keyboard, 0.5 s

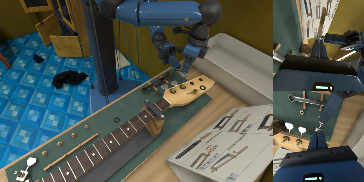R 232 434 477, 0 100 0, 54 0 84, 7. L 210 470 520, 28 0 -96, 0 -100 0, 4. Base. Camera 605, 4 78 62, 100 -6 0

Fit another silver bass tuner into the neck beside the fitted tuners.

R> r6 z23 L> x4
